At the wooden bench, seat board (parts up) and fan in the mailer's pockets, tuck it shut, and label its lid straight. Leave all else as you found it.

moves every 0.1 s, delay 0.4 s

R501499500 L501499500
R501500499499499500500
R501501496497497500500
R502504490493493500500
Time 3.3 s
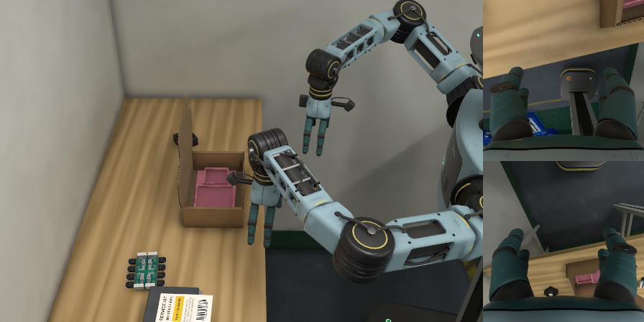C538 R549716556500600500474500403112t519434631i519566631m481566631r481434631e610653603 L512722481500600500526500597112t519566631i519434631m481434631r481566631e552676416

R503507482488487501500
R504510474483481502500e499513507
R504510466477476504500e500517509
R504508459472472507500e501521511
R503504454467469512500e503527514
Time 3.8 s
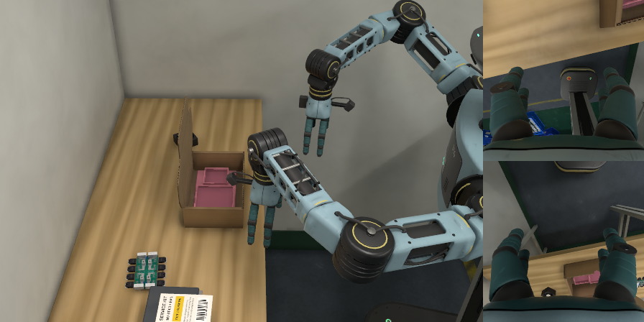C538 R549716555500600497477497403112t519434631i519566631m481566631r481434631e610654603 L512722481500600500526500597112t519566631i519434631m481434631r481566631e552676416

R502499452463468518500e505530515
R499492453461469525500e508533517
R495485457460473532500e511534517
R490478464460479539500e515538518
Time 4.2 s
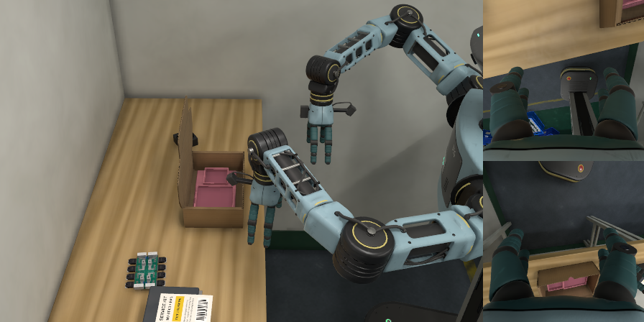C538 R550719547500598479497479402112t519434631i519566631m481566631r481434631e610659606 L512722481500600500526500597112t519566631i519434631m481434631r481566631e552676416

R483473475463486545500e519538518
R477471488467495549500e522538517
R471472504474504552500e524537515
R467476520483514553500e527535513
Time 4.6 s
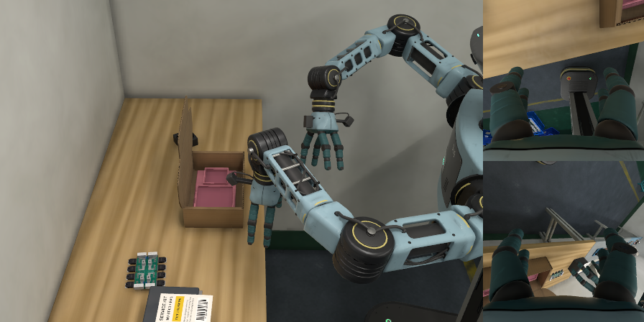C538 R549718528495578437543445428112t519434631i519566631m481566631r481434631e612668611 L511722481500600500526500597112t519566631i519434631m481434631r481566631e552676416

R464484536493522551500e531531513
R465494550503529547500e533529511
R468505562512533541500e533525509
R474516570521536533500
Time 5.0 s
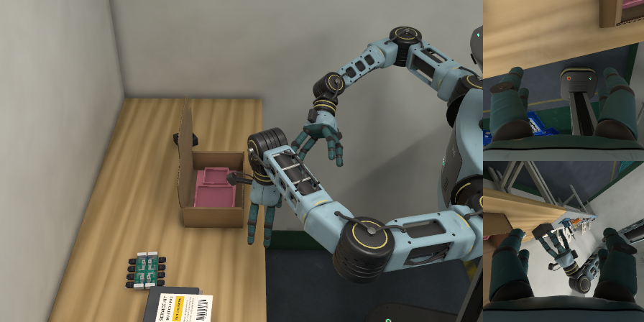C538 R542708521472540413578456455112t519434631i519566631m481566631r481434631e618680616 L512722481500600500526500597112t519566631i519434631m481434631r481566631e552676416

R482527575530536524500e533515506
R491534576536534516500e533512505
R500539574539531508500e530506504
R508543570540527501500e528504503
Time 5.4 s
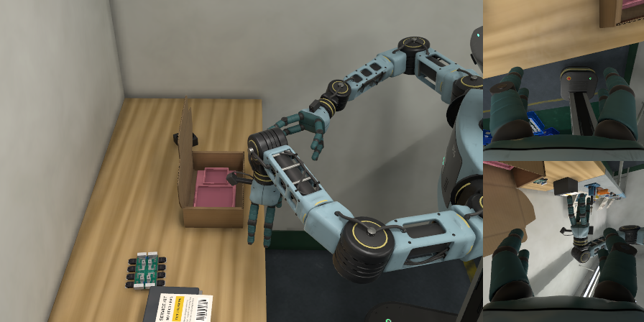C538 R529704535436513425576499435112t519434631i519566631m481566631r481434631e628689620 L512722481500600500526500597112t519566631i519434631m481434631r481566631e552676416

R515543565540523496500e524500502 L501500499
R519541557538518491500e520500501
R522537549534514489500e518499501
R522532540529510488500e513498500
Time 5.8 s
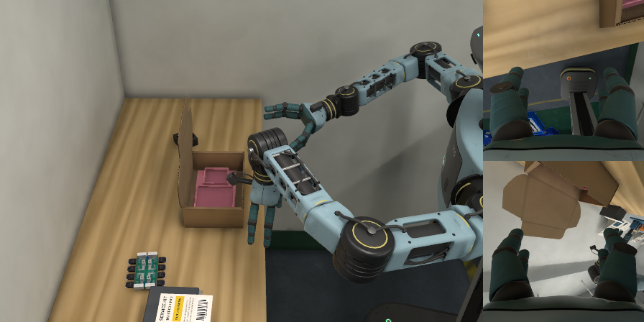C538 R524714560410516459544540419112t519434631i519566631m481566631r481434631e639693621 L512722481500600500526500597112t519566631i519434631m481434631r481566631e552676416

R521526532524507489500e511497500
R517519523518505490500e507498500
R512512515512503493500
hold
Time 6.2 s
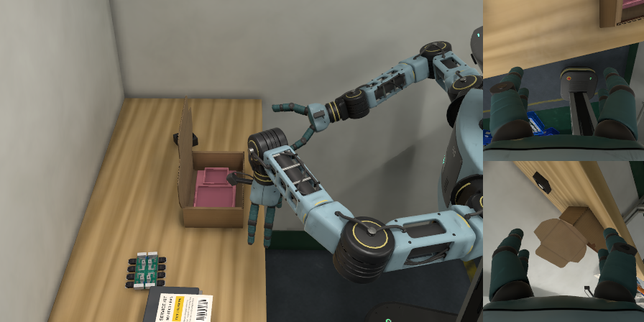C538 R529727581406533490531569435112t519434631i519566631m481566631r481434631e647693622 L512722481500600500526500597112t519566631i519434631m481434631r481566631e552676416

hold
hold
R501500499
hold
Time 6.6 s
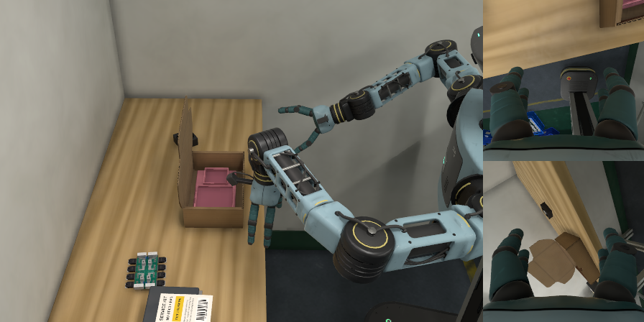C538 R535735589410543504535578448112t519434631i519566631m481566631r481434631e650692622 L512722481500600500526500597112t519566631i519434631m481434631r481566631e552676416

hold
R496498501 L506498498
R489496503 L513495496
R478493505 L523492494
R468491508 L533488491
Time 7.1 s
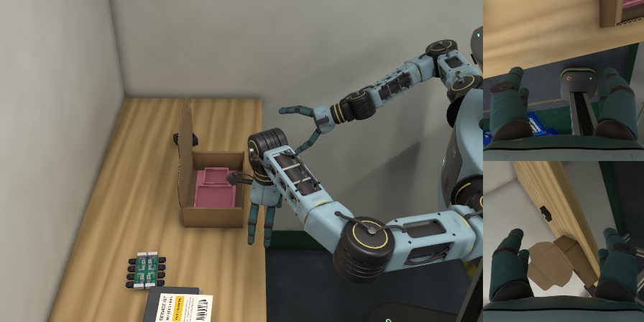C538 R536736591411545506536579451112t519434631i519566631m481566631r481434631e651692622 L512722481500600500526500597112t519566631i519434631m481434631r481566631e552676416

R457488511 L544485488
R449485513 L551482486
R444483514 L552482486
R443483513 L548483487
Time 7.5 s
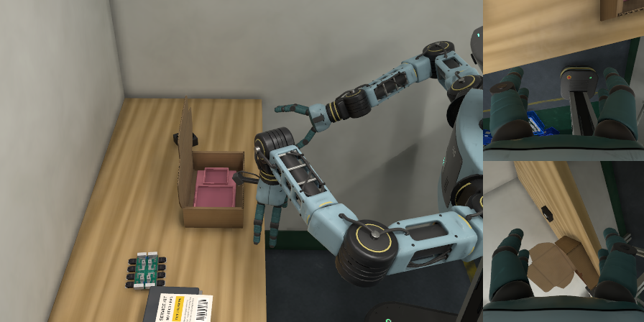C538 R531735592411545506537579451112t519434631i519566631m481566631r481434631e648693622 L516721480500600500526500597112t519566631i519434631m481434631r481566631e553676414

R447484513 L539487489e511495484
R454486511 L528491492e508495489
R465488509 L517494495
R475491506
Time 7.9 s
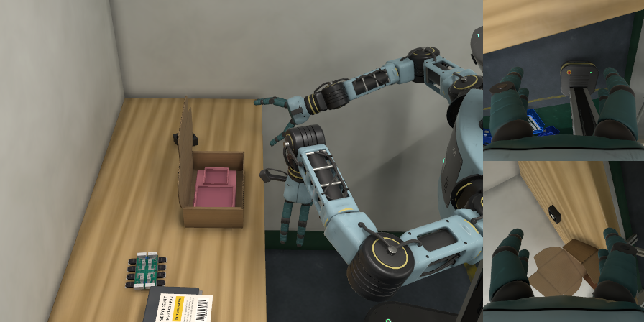C538 R515731597411545506537579451112t519434631i519566631m481566631r481434631e637696621 L531715475499600500526500597112t519566631i519434631m481434631r481566631e557675406

R486494504
L502499499
hold
hold
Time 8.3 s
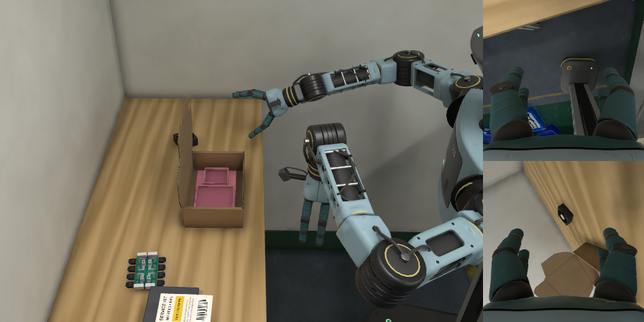C538 R501727600411545506537579451112t519434631i519566631m481566631r481434631e624697617 L540713473499600500526500597112t519566631i519434631m481434631r481566631e561674401

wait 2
L501500500
hold
R502499499 L502500500
hold
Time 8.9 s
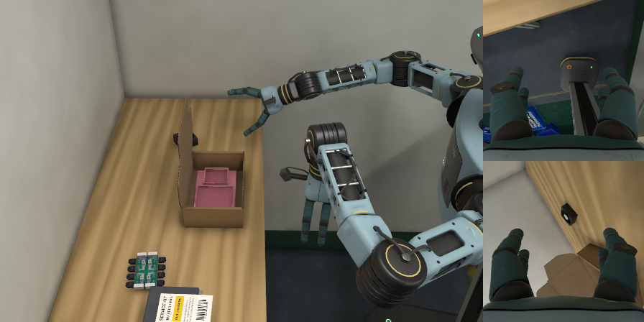C538 R497726601411545506536579451112t519434631i519566631m481566631r481434631e621697616 L541712473500600500526500597112t519566631i519434631m481434631r481566631e561673401

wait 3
B505498501
B513496504
B522493506
B530490509
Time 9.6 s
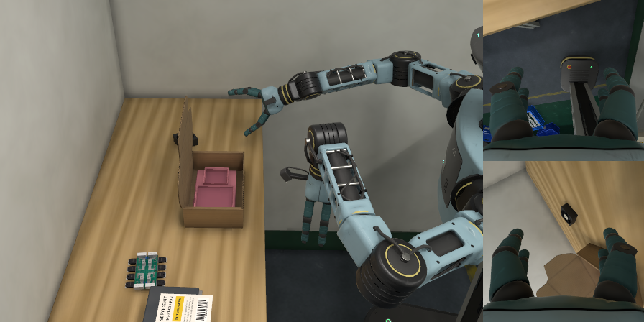C538 R498726601411545506536579451112t519434631i519566631m481566631r481434631e621697616 L541712473500600500526500597112t519566631i519434631m481434631r481566631e561673401

B538487511
B545485513
B550483514
B554482515
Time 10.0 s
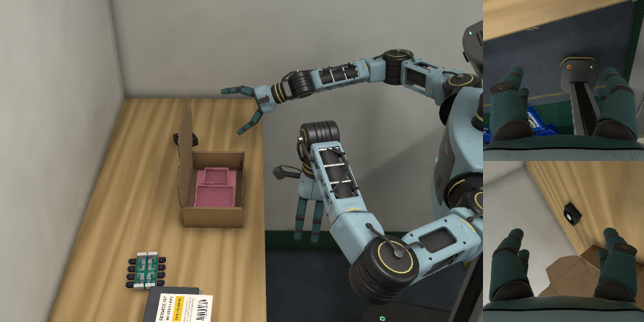C538 R492725602411545506537579451112t519434631i519566631m481566631r481434631e615697618 L537712474500600500525500597112t519566631i519434631m481434631r481566631e557674403

B556482515
B556482515
B554482515
B552483515
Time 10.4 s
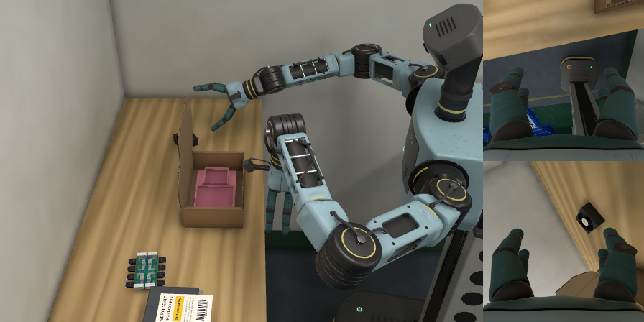C538 R472726607411545502539579453112t519434631i519566631m481566631r481434631e594697628 L521712481500600500521500598112t519566631i519434631m481434631r481566631e544674410

B548485514
L502499499 B542487512
B534488510
B526491507
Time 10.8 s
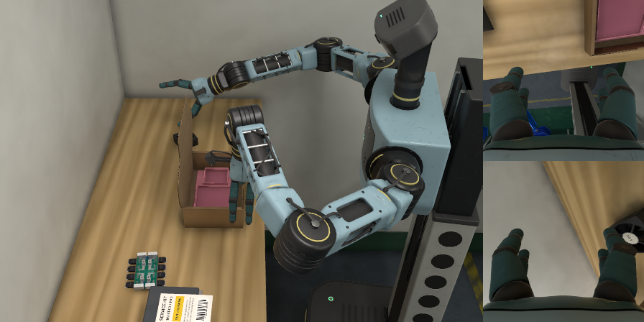C538 R442726613411545498541579455112t519434631i519566631m481566631r481434631e567697639 L497712490500600500516500599112t519566631i519434631m481434631r481566631e527673419

B518494505
B509497502
hold
hold
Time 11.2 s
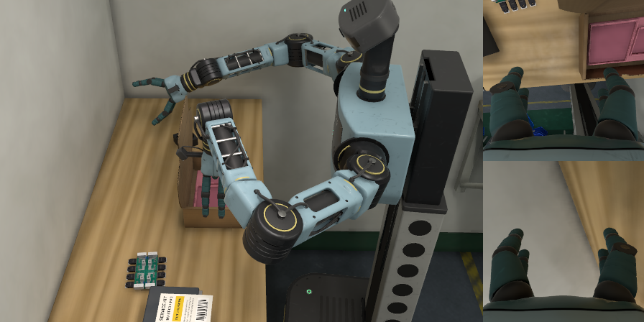C538 R424726616411545495543579456112t519434631i519566631m481566631r481434631e545697647 L484712494501600500513500599112t519566631i519434631m481434631r481566631e513673425

hold
hold
hold
hold
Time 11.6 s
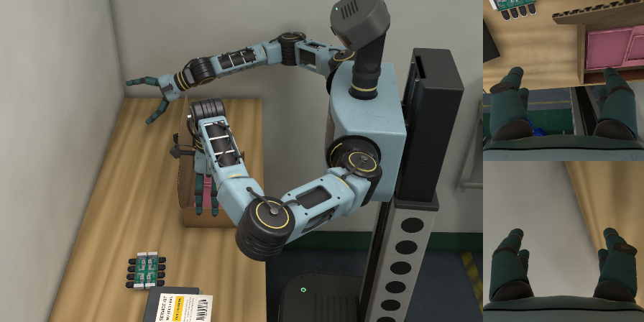C538 R419726616411545494543579456112t519434631i519566631m481566631r481434631e540697649 L480712496500600500512500599112t519566631i519434631m481434631r481566631e509673427

hold
R506495497501499497500t500502500i500498500m500498500r500502500 L501501493
R512491493503499493500t500512500i500488500m500488500r500512500 L499504485500499500500
R521484488505497486500t500512500 L495508473500497500500
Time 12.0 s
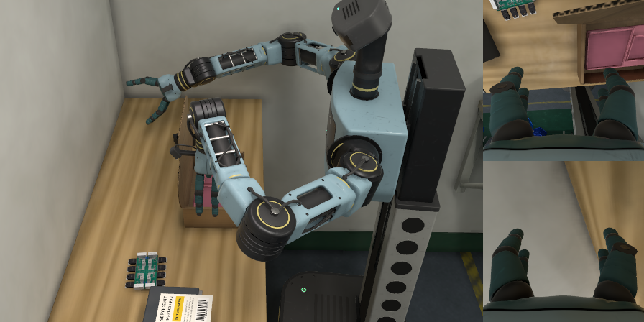C538 R419726616411545494543579456112t519434631i519566631m481566631r481434631e540697648 L480712496500600500512500599112t519566631i519434631m481434631r481566631e509673427

R530477482508496479500t500511500i500489500m500489500r500511500 L490512462500496500500
R540470476510493471500t500511500i500489500m500490500r500511500 L481518453500495500500
R547465471512491466500t500511500i500489500m500489500r500511500 L471522449500494501500
R552462469512489462500t500511500i500489500m500489500r500511500 L459525451500494501500
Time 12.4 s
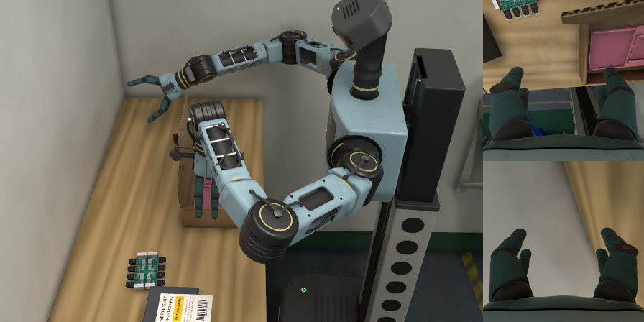C538 R421724615413549494547578458102t519441632i519560632m481559632r481440632e540696649 L479713493500600500512500599112t519566631i519434631m481434631r481566631e510674426

R554461468511488461500t500511500i500489500m500490500r500511500 L450527457499493501500
R555461468510487460500t500511500i500489500m500489500r500511500 L443527467499493501500
R554461468509486460500t500511500i500489500m500489500r500511500 L440527477499493501500e477504519
R550463471507487463500t500512500i500489500m500489500r500511500 L442523489499494502500
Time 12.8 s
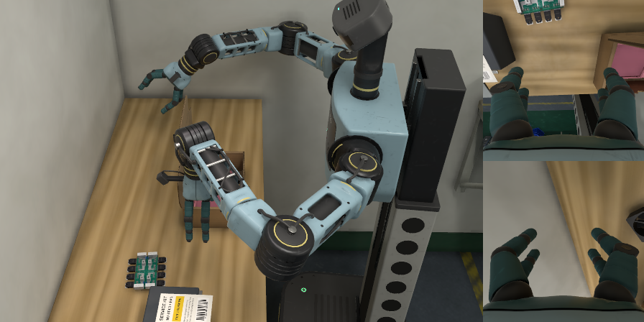C538 R432717609428570495567567467078t519454631i519548632m481549632r481452632e538688649 L474718481501600501507499600112t519566631i519434631m481434631r481566631e517678419

R544468475506488467500t500511499i500488499m500488499r500512499e476469469 L448519497499495502500
R535475481504491474500t500506499i500493499m500489499r500507499e484472475 L459513503499496502500
R525482486503493481500t500503500i500494500m500494500r500506500e491475481 L471508506
R516489492i500499500m500499500r500501500 L483504506500498502500
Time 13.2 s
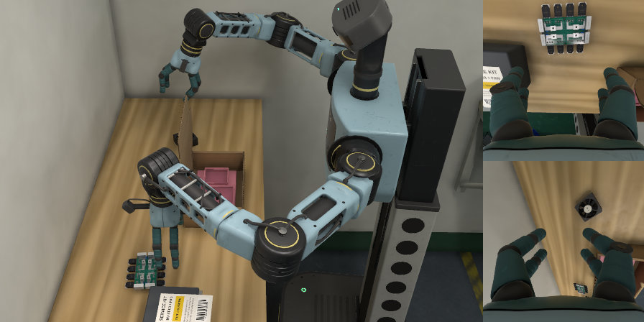C538 R449705599464593497592535484052t519467632i519536632m481536632r481464632e529678642 L456727469501600501499499600112t519566631i519434631m481434631r481566631e515681421

Rt500506499i500490498m500492498r500510498
Rt500501500i500497500m500498500r500503500
R502499500500500499500t500505499i500491498m500491498r500509498
R501499500t500498501i500502501m500501501r500498501
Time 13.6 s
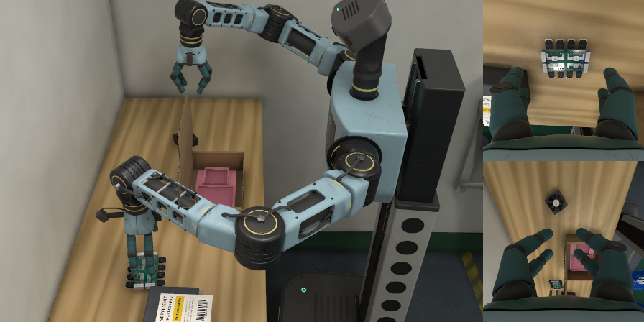C538 R462697592495600500600505496032t519477631i519526631m481524631r481475631e523669634 L441732468501600500494500600112t519566631i519434631m481434631r481566631e507681429

Rm500502501
hold
L502502500
L502506500
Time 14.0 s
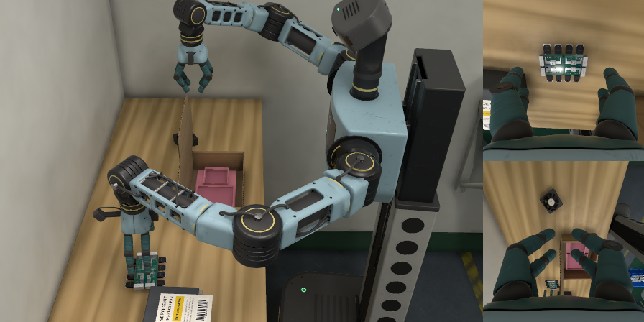C538 R464696591499600500600501498021t519481631i519518630m481519630r481482630e523667633 L439733469500600500493500600112t519566631i519434631m481434631r481566631e505682430

L502515500
L501525500
L501531500500501500500
L502534500
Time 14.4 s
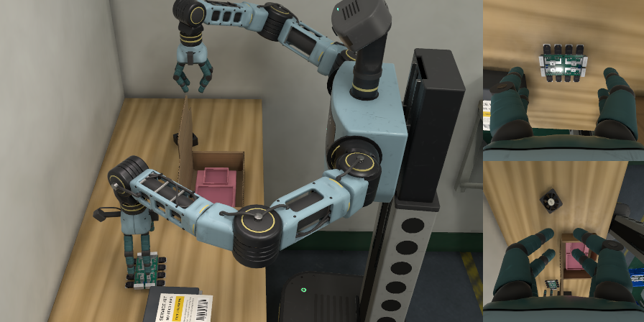C538 R464695591500600500600500498027t519479632i519522631m481521631r481478631e522667633 L439733469500600500493500600112t519566631i519434631m481434631r481566631e505682430

L502531500
L502526500e497506503
L501519500
L501513501
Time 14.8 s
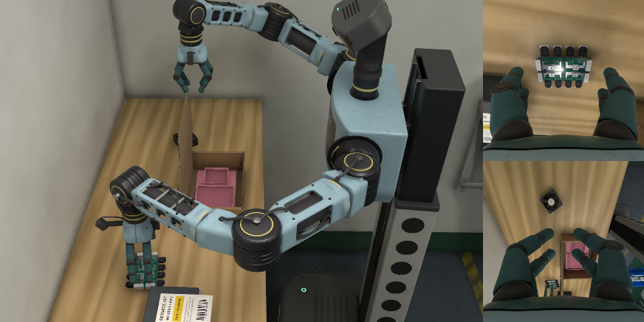C538 R464695591500600500600500498027t519479632i519522631m481522631r481478631e522667633 L439740469500600500493500600112t519566631i519434631m481434631r481566631e505684430

L501508501
hold
L501501500
hold
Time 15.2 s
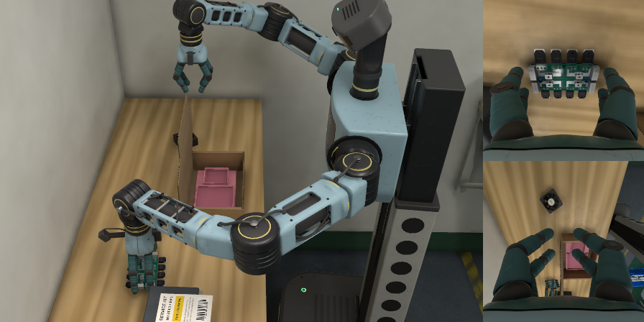C538 R464695591500600500600500498027t519479632i519522631m481522631r481478631e522667633 L439750469500600500494500600112t519566631i519434631m481434631r481566631e505687431

hold
hold
hold
hold
L501498500
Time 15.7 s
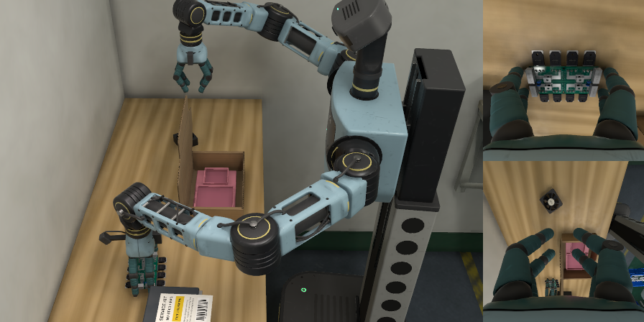C538 R464696591500600500600500498027t519479632i519522631m481522631r481478631e522667633 L439751469500600500494500600112t519566631i519434631m481434631r481566631e505687431

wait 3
Lt500494500i500506500m500506500r500494500
Lt500493501i500505501m500505501r500495501
Lt500493502i500511503m500511503r500489503
Lt500496500i500504500m500504500r500496500
Lt500499500i500501500m500501500r500499500
Lt500493501i500511502m500511502r500489502
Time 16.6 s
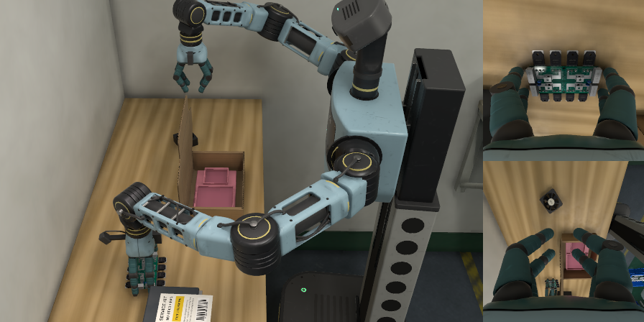C538 R464696591500600500600500498027t519479632i519522631m481522631r481478631e522667633 L439751469500600500494500600112t519566631i519434631m481434631r481566631e505687431

Lt500486503i500523504m500523504r500477504
Lt500482503i500529504m500528504r500472504
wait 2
L501499501
L502494501
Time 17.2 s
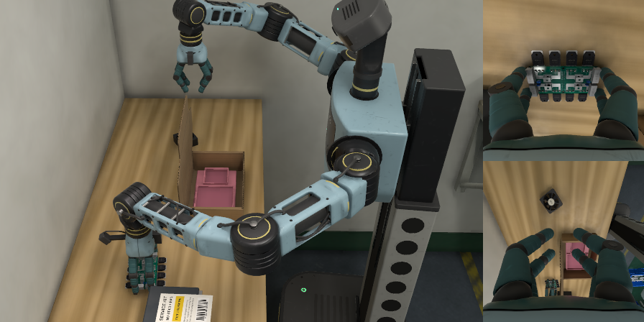C538 R464695591500600500600500498027t519479632i519522631m481522631r481478631e522667633 L439751469500600500494500600102t519559632i519440632m481441632r481559632e505687431

L503487501499502500500
L507476500499506500500
L513469499500512500500
L522464499500521500500
L529462499500529500500
L535462498500536500500
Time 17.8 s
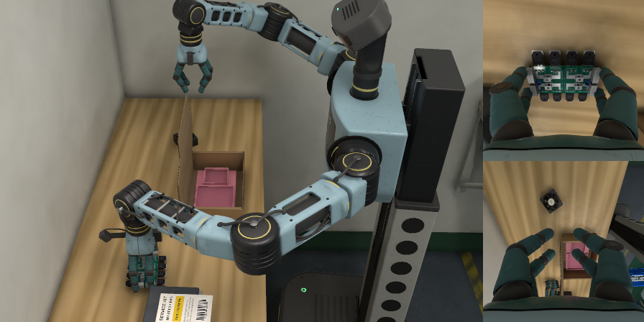C538 R463696591500600500600500498027t519479632i519522631m481522631r481478631e522667633 L440749469500600500495500600102t519559632i519441632m481441632r481559632e505687430

L539464498500540499500
L541466499500542499500
L541468501499543499500
L541470504499543499500e518490487
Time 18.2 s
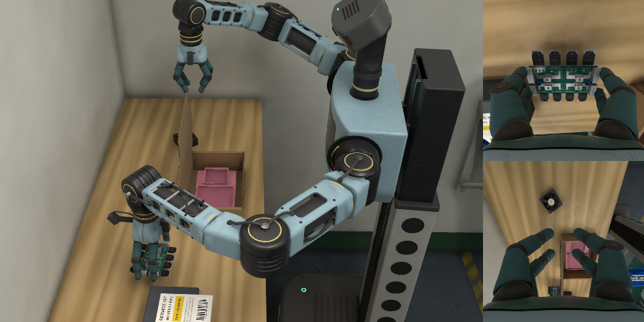C538 R464696591500600500600500498027t519479632i519522631m481522631r481478631e522667633 L446738469499600500519500598102t519559632i519441632m481441632r481559632e509684426

L539473509500543499500
L537476516500543499500
L535480523500543498500
L533484530499543498500
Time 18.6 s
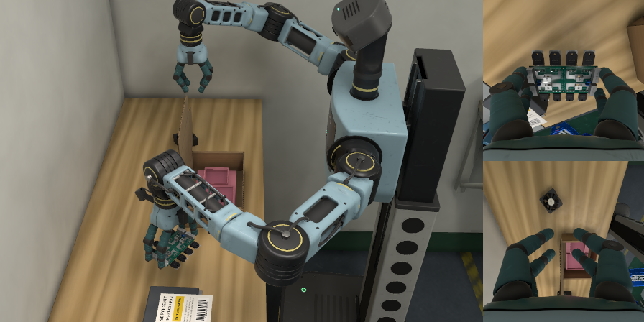C538 R464695591500600500600500498027t519479632i519522631m481522631r481478631e522667633 L457728468499600500556501583102t519559632i519441632m481441632r481559632e516681419

L532486536500543499500
L531488540500543499500
L530489543500543499500
L529491544500543499500
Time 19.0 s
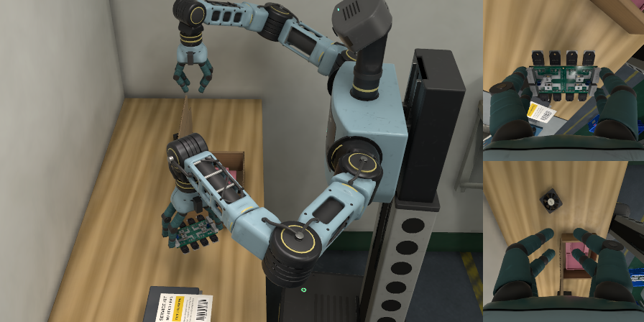C538 R464695591500600500600500498027t519479632i519522631m481522631r481478631e522667633 L471719474499600500591501541102t519559632i519441632m481441632r481559632e520679416

L527492544500543499500e477491521
L524495544500543499500
L519499543500543499500
L512505543500543499500
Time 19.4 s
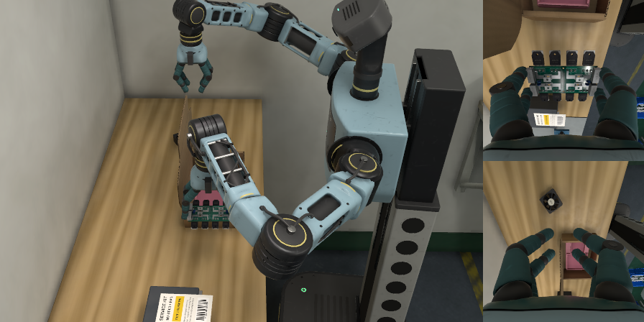C538 R464695591500600500600500498027t519479632i519522631m481522631r481478631e522667633 L480716486499600499600501494102t519559632i519441632m481441632r481559632e517677420

L504510542501543499500
L496515541501543499500
L490520540501543500500
L485523540501543500500
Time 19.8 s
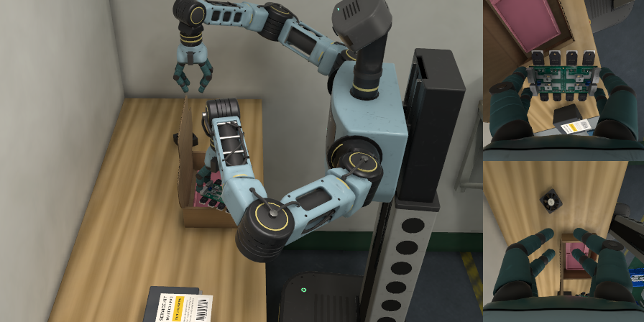C538 R464695591500600500600500498027t519479632i519522631m481522631r481478631e522667633 L487714498499600499589500454102t519559632i519441632m481441632r481559632e509675427

L483525540501542500500e481509535
L483524537501539500500
L485522532500534501500
L489517524501526501500
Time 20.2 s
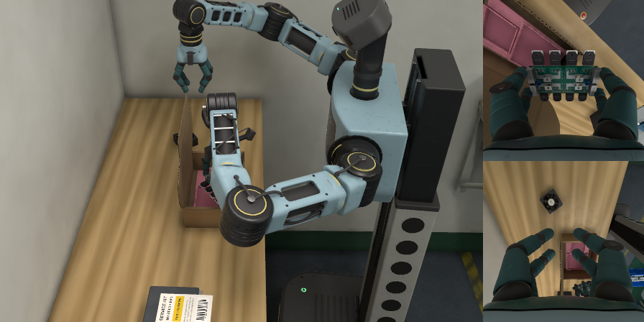C538 R464696591500600500600500498027t519479632i519522631m481522631r481478631e522667633 L486720513500600499551499414102t519559632i519441632m481441632r481559632e500677438

L492511516501518501500
L496506509501511501500
hold
hold
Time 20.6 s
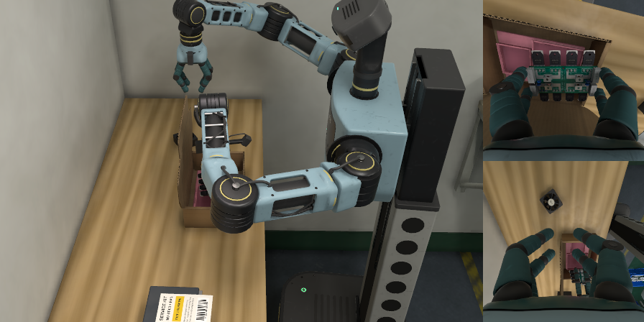C538 R463696591500600500600500498027t519479632i519522631m481522631r481478631e522667633 L481727525501600499511499401102t519559632i519441632m481441632r481559632e495679450

hold
hold
L500503499
L500508499
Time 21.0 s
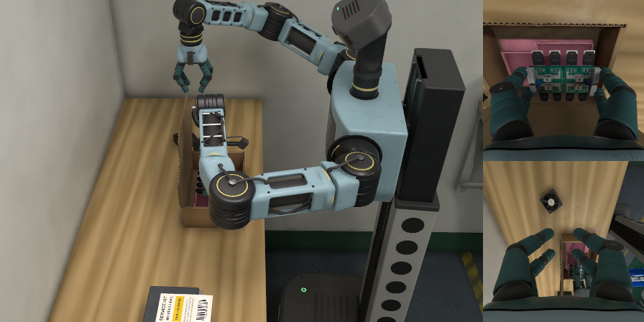C538 R464696591500600500600500498027t519479632i519522631m481522631r481478631e522667633 L479730529500600499498499400102t519559632i519441632m481441632r481559632e493681454

L500517499
L500524500500501500500
L501528500
L501528500
L501523499501501501500
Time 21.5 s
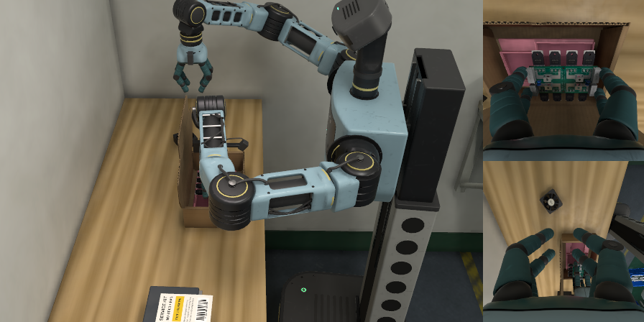C538 R464696591500600500600500498027t519479632i519522631m481522631r481478631e522667633 L479731529500600499498499400102t519559632i519441632m481441632r481559632e493681454

L501518499
L501512499
L501508500
L500504500500500500500
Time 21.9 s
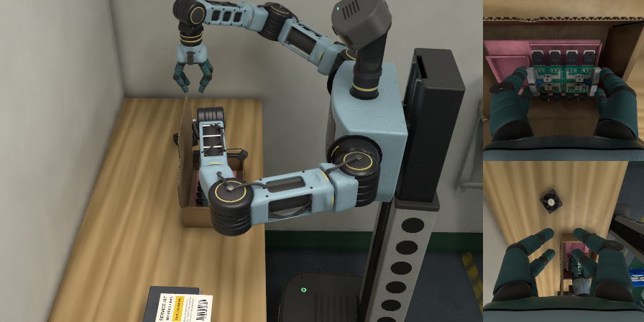C538 R464696591500600500600500498027t519479632i519522631m481522631r481478631e522667633 L479740529500600499497499400102t519559632i519441632m481441632r481559632e493685454

hold
hold
hold
L501500499
